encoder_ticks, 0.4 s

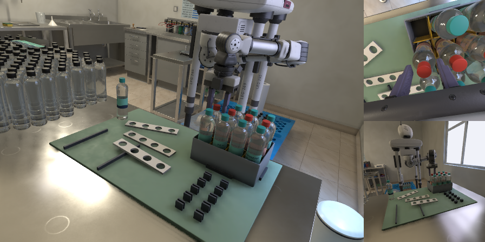R joints -99 101 77 128 -106 -93 -31, 547 202 201, 0 1 -100, -1 100 1, 47. Torso joints 618. Base. Camera 1297 517 513, -77 -47 -43, -56 82 11
924,3194,2925,3500,842,985,1695,47,618,0,0,2048

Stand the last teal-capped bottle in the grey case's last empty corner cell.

932,3215,2876,3485,797,956,1688,47,618,0,0,2048
